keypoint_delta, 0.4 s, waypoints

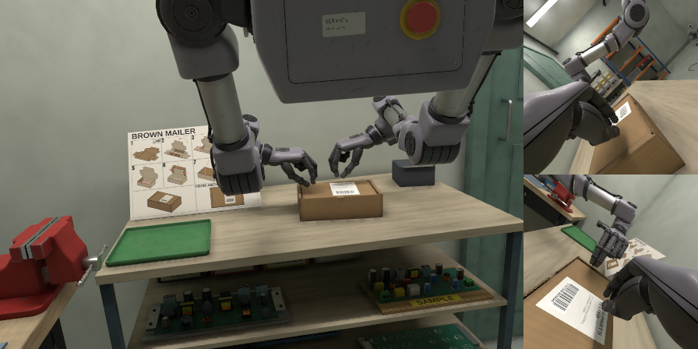R 217 308 1136, -34 94 8, -94 -34 7, 4, tips 15 37 124, 21 56 125, 5 56 125, -11 40 66, -27 38 60. L 115 311 1084, 53 85 9, -85 52 11, 4, tips 15 -37 124, 21 -56 126, 5 -56 125, -11 -40 67, -27 -38 60. Base. Camera 1268, -2 25 97, 100 8 0

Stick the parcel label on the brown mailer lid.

R488512512496497500505501499t500500499i500499500m500500500r500500501l500500500 L494520503507497501499502502t500500500i500500499m500501499r500500500l500500500 B500500500
